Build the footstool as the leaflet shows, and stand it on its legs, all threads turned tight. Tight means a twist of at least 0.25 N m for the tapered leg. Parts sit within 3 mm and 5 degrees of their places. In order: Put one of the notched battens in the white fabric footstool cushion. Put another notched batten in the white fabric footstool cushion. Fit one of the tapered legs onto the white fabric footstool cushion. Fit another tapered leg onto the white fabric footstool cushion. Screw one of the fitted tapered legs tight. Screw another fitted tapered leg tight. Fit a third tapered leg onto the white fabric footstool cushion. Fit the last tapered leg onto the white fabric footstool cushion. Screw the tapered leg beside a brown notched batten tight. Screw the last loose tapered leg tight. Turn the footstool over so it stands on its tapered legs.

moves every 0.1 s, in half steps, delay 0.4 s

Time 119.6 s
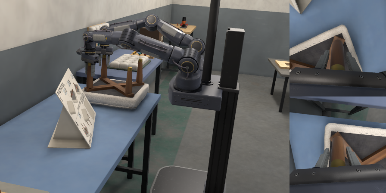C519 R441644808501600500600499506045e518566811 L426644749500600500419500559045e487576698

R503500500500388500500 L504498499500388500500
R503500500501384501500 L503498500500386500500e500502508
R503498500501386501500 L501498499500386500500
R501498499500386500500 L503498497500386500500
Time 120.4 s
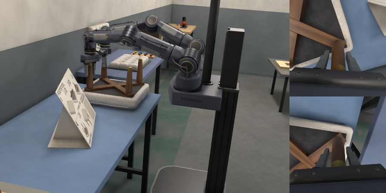C519 R441644809500600500490500599045e518569817 L426644749500600500445500417045e488573701

R501500499501386501500 L503500497500386500500
R503498497501386501500 L501498499499386501500
R504498499500386500500 L504498499499388501500
R503498500500386500500 L503498500500386500500
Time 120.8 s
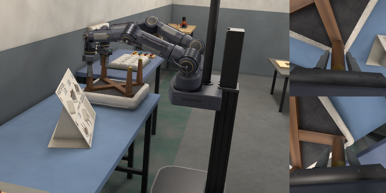C519 R441644808500600500421500561045e518571818 L426644749500600500522500402045e489571703

R501498499500386500500e497520506 L501498499501386501500
R501498499501394501473 L501498499501394501474
R503498500500428500500 L504498499500428500500
R503498500500464500500 L504498499500464500500
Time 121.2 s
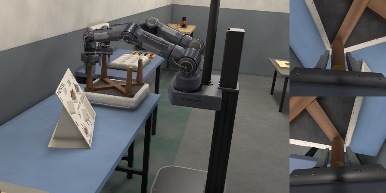C519 R441644809500600500403500475045e518573820 L426644748500600499591500458045e490570705

hold
hold
hold
L504498499500500500500
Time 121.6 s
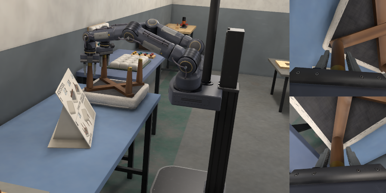C519 R441644809500600499434500425045e518575821 L426644748500600500599500516045e491569706

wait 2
R501498496501546501500 L504498499500546500500e492512497
R501500496500590500500 L504498499500590500500
R501500496500614500500 L504498499500614500500
R501500496500616500500 L503498500500614500500
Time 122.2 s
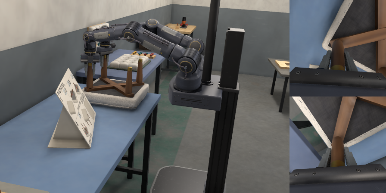C519 R441644809500600499438500422034e518575821 L426644749500600500598500521034e491568706

R501500496500616500500 L503498500500616500500
R501500496499618501500e496500493 L501498499499618499500
R501500496499616501500 L501498499499614499500
R501500496499616501500 L501498499499612499500e492522491
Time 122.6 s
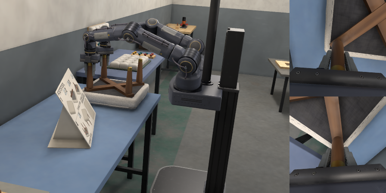C519 R441644809500600500408500461034e518574820 L426644749500600500596500472034e490569705

R501500496499616501500 L501498499499614499500
R501500496500616500500 L501498499499616499500
R503500497500614500500 L503500500500614500500
R503500497499616501500 L503500500500614500500
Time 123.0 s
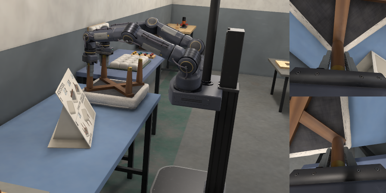C519 R441644809500600500408500540034e518572819 L426644748499600500545500411034e489570703

R503500497500618503500e496496493 L503500500500616500500
R503500497500614500500 L503500500500614500500
R503500497500616500500 L503500500500616500500
R501500496500614500500 L503500500500614500500
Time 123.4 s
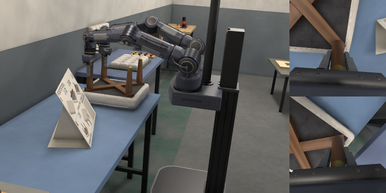C519 R441644809500600500464500593034e518570817 L426644748500600500467500405034e488573701

R501500496499614501500 L503500500500614500500
R501500496499614501500 L503500500501616499500e494518497
R501500496499614501500 L503500500501614499500
R501500496499614501500 L503500500501614499500
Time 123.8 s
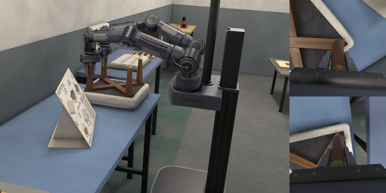C519 R441644809500600500545500589034e518569815 L426644748500600500409500459034e488574700

R501500496499614501500e497500492 L504500501500614500500
R501500496499614501500 L504500501499614499500
R501500496500616503500 L504500501499616499500
R501500496500616503500 L504500501500616497500e497520503
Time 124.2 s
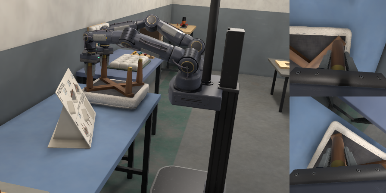C519 R441644809501600500595499530034e518567812 L426644748500600500407500538034e487576699

R501500496500614503500 L503500500499616499500
R501500496500608503511 L504500499500608500511
R501500496500574503500 L504500499500574500500
R501500496501528501500 L504500499500528500500
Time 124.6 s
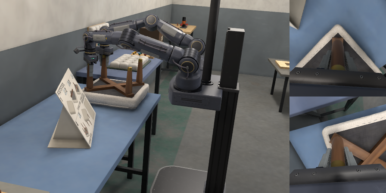C519 R441644809501600500587499452034e517566810 L426644748500600500463500593034e486577698

R501498499501466501500 L504500499500466500500
R503496500500416500500 L501498499500416500500
R503498500500392500500e500516520 L503496500500390500500e500502508
R501500501500384500500 L503496500500384500500
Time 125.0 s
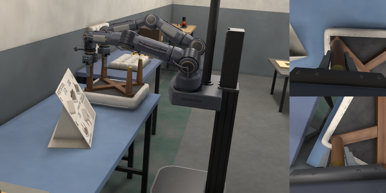C519 R441644808500600499533499406045e517564807 L426644748500600500534500594037e486578697

R503500500500386500500 L504498499500386500500
R503498500500384500500 L501498499500386500500
R504496499501386501500 L503498500500386500500
R503498500501388501500 L501500499500388500500e500502508
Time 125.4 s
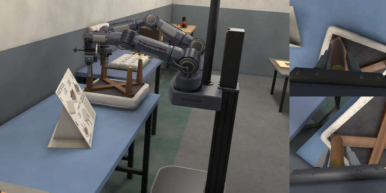C519 R441644808500600500573500431045e517565809 L426644748500600500487500599045e486578698

R503498500500386500500 L503500500500386500500
R501500499501386499500 L503500497500384500500
R501498499501384499500 L503498500500384500500
R503498500500384500500e499518513 L504498499500384500500
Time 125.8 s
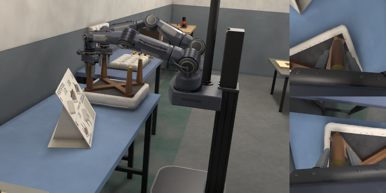C519 R441644808500600500599500515045e518566812 L426644749500600500414500551045e487576699

R503498500500388500500 L503496500500388500500
R503500500500388500500 L501498499500386500500e500502508
R503498500501384501500 L501498499500384500500
R503500500500384500500 L503500497500386500500
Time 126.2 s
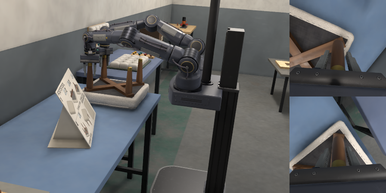C519 R441644808500600500565500576045e518568814 L426644748500600500402500482045e487574700

R503498497501384499500 L504498499500384500500
R503498497501386499500e497520506 L503498500500386500500
R501498499501386501500 L503498500500386500500
R501500501500386500500 L501498499499384501500
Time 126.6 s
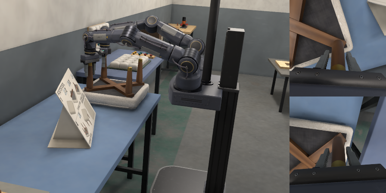C519 R441644809500600500491500600045e518570817 L426644748500600500444500417045e488573701

R503498500500384500500 L504498499499384501500e501500510
R504498499500386500500 L504498499500386500500
R504498499501384501500 L503498497500384500500
R501498499501386501500 L501498499501386501500
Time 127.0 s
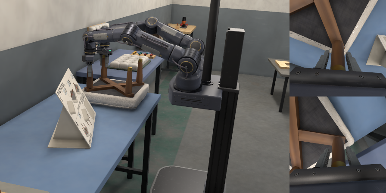C519 R441644809500600500421500562045e518572818 L426644748500600500521500402045e489572703

R501498499500386500500 L503498500501386501500
R501500499500392500474e496520504 L503498500500394500473
R503500500500428500500 L501498499500428500500
R503498500500464500500 L501500499500464500500
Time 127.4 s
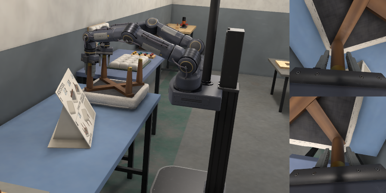C519 R441644809500600500403500475045e519573820 L426644748500600499591500458045e490570705

hold
hold
hold
hold
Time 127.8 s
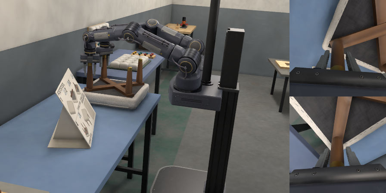C519 R441644809500600499436500423036e518576821 L426644749500600500598500519035e491569706

hold
R501496496501544501500 L504498499500542500500
R501496496501588501500 L504498499500586500500
R501496496500612500500 L504498499500610500500e492514489
R501496496500610500500 L503498497500610500500
R501496496499612501500e496498493 L503498497500610500500
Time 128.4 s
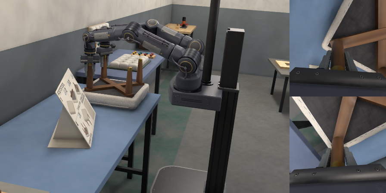C519 R441644809500600499438500422034e518576821 L426644749500600500598500521034e491569706

R501496496499612501500 L501498499500610500500
R503496497499612501500 L501498499500612500500
R503496497499610501500 L501498499501612499500
R503496497499612501500 L501498499501610499500
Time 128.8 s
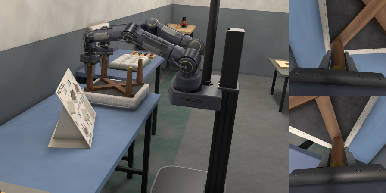C519 R441644809500600500402500478034e518573820 L426644749500600500589500455034e490570704

R503496497500610500500 L501498499500608500500
R503496497500610500500e496500490 L501498499500608500500
R503496497500610500500 L501498499500610500500
R503496497500612500500 L503498500501612501500e492516491
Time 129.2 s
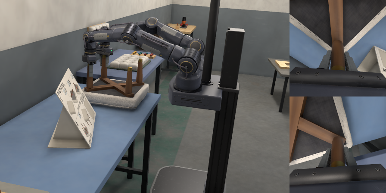C519 R441644809500600500416500553034e518572819 L426644748500600500531500405034e489571702

R503496497500612500500 L503498500501612501500
R503496497501612501500 L501498501500612500500
R503496497501610501500 L501498501501610499500
R503496497500610500500 L501498501501612499500
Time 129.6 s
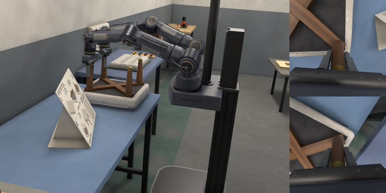C519 R441644809500600500477500597034e518571817 L426644748500600500456500410034e488573701

R501496496499610501500e496500490 L503498500501612499500
R501496496499610501500 L503498500501610499500
R501496496499610501500 L504498501501610499500
R501496496499610501500 L504498501501610499500
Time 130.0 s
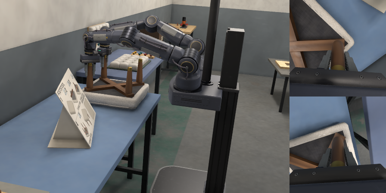C519 R441644809500600500561499579034e518568814 L426644748500600499403500477034e487575700

R501496496499612501500 L504498501501612499500e493520499
R501496496499612501500 L504498501500612497500
R501496496500612503500 L504498501500614497500
R501498499500616503500 L503500500500616500500
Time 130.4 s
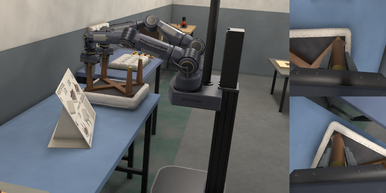C519 R441644809501600500597499523034e518567812 L426644748499600500410500544034e487576699

R503498500500606500500e497502492 L503500500501606501500
R506500500499558499500 L503502500501558501500
R506500500500508500500 L503502500500508500500
R506500500500488500500 L503502500500490500500
